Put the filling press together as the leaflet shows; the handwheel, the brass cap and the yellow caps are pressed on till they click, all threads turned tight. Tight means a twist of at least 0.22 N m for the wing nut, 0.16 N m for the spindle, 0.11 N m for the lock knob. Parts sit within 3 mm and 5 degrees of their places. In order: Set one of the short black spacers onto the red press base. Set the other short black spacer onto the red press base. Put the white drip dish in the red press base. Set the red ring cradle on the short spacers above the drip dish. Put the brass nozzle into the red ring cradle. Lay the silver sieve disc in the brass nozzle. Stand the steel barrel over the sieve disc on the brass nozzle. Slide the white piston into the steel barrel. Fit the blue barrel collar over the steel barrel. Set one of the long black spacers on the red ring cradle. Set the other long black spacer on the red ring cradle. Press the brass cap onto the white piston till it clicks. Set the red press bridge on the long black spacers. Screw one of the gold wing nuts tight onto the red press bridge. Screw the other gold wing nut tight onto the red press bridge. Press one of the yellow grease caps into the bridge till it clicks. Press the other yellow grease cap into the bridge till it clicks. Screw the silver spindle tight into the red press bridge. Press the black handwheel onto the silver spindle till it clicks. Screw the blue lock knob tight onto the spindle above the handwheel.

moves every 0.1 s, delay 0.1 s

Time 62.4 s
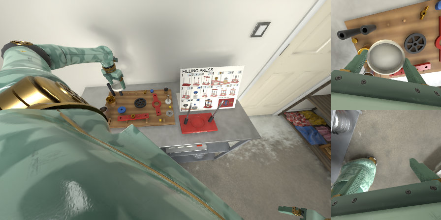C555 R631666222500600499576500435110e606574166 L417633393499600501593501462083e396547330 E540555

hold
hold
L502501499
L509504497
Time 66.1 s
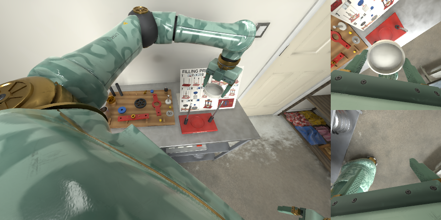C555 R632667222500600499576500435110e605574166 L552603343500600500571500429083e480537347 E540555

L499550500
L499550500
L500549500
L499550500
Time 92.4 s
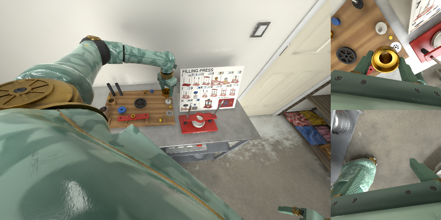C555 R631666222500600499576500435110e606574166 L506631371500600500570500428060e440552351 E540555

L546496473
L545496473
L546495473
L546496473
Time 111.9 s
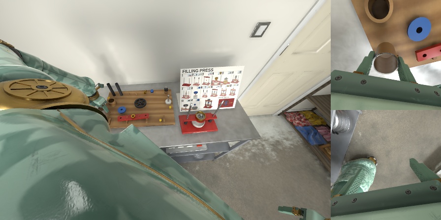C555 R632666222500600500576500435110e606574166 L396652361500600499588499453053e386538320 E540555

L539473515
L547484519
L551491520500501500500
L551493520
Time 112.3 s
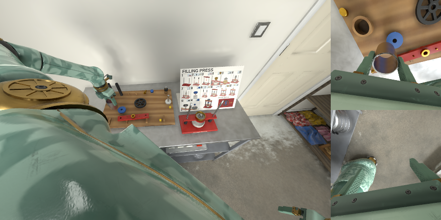C555 R632666222500600499576500435110e606574166 L415644369500600500588500453053e388539322 E540555

L552495520
L551495520
L551494520
L552494520
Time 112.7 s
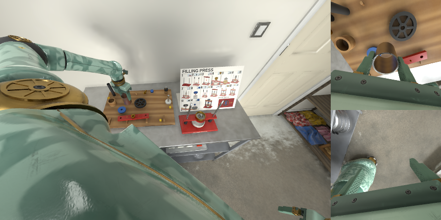C555 R632666222500600499576500435110e606574166 L440641379500600500588500453053e398546332 E540555

L551495520500501500500e532513524
L551495520e536511524
L551494520e537509522
L551494518e539509520
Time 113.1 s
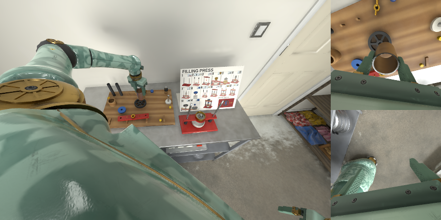C555 R631666222500600499576500435110e606574166 L460640386499600500588500452053e413551342 E540555

L552493515e540508517
L553493510500501499500e540506514
L554494500e538504511
L552494491
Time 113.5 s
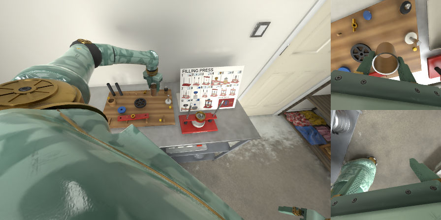C555 R631666222500600499576500435110e606574166 L486637390500600500587500451053e431554349 E540555

L550493481
L547493473
L545494469500501500500
L545493467
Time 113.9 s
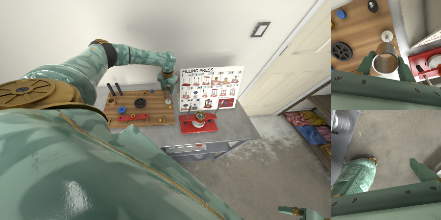C555 R631666222500600499576500435110e606574166 L505635380500600500587500451053e443555351 E540555

L543493467
L543494467e531497501
L544494466
L544493467
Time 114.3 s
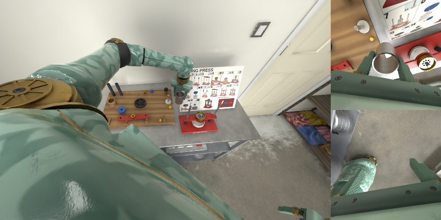C555 R631666222500600499576500435110e606574166 L526632363500600500587500451053e457554351 E540555

L544493467
L543494467500501500500
L542496468
L539498470
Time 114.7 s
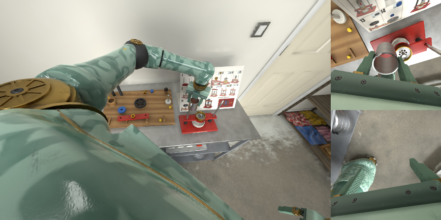C555 R631666222500600499576500435110e606574166 L545631349499600500587501450053e474554347 E540555

L529503477
L516507487
L507505495
L501501499
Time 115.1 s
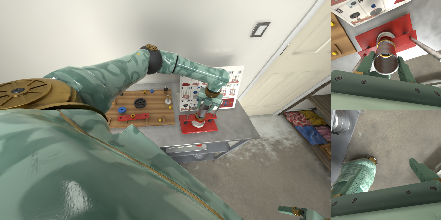C555 R631666222500600499576500435110e605574166 L552633344499600500587501450053e482556343 E540555

hold
hold
hold
L499501499
L499503499
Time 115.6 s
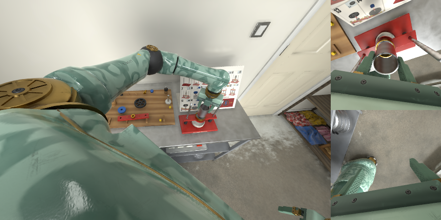C555 R631666222500600499576500435110e606574166 L552633344500600500587500450053e482557343 E540555

L499504499
L499504499
L499504499
L499504499
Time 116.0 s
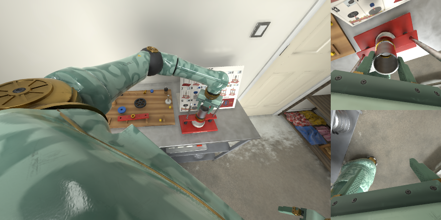C555 R631666222500600499576500435110e606574166 L551635343500600500587500450053e482558343 E540555

L500504500
L500504500
L500504500
L499504500
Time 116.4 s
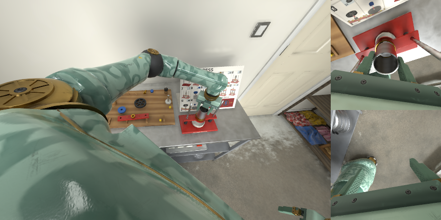C555 R631666222500600499576500435110e606574166 L551638343500600500587500450053e483559342 E540555

L500504499
L500504499
hold
hold
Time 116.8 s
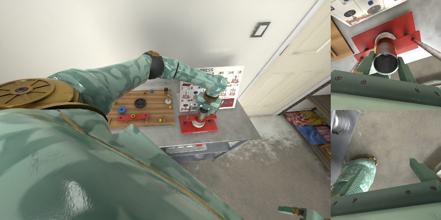C555 R631666222500600500576500435110e606574166 L551640343500600500587500450053e483560342 E540555

hold
hold
L500501500500500500514
hold
hold
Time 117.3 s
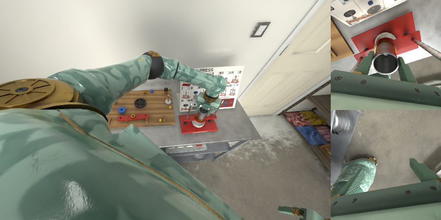C555 R631666222500600500576500435110e606574166 L552640343500600500587500450067e483561342 E540555

hold
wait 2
L499489500
L498477501
L493469506
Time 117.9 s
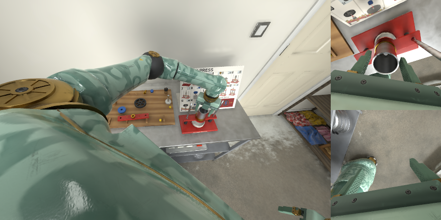C555 R631666222500600500576500435110e605574166 L551636344500600500587500450067e482558343 E540555

L486467512499500500469
L474480522499499500500e474484513
L465495531
L461504535500499500500
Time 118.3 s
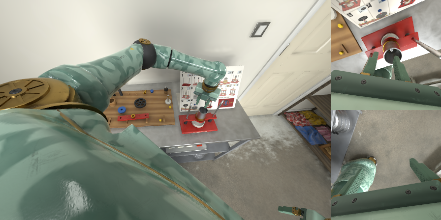C555 R631666222500600500576500435110e605574166 L543627351500600500587500451036e471552349 E540555

L461506535
L461506534
L461505534500499500500
L461505535
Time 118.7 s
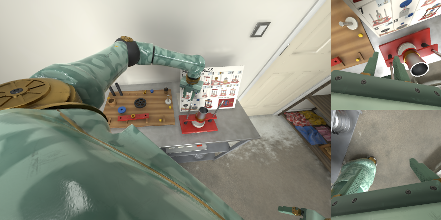C555 R631666222500600500576500435110e606574166 L526629367500600500587500451036e457553351 E540555

L461506535
L462507535500499500500
L463510533
L471521525501499501500
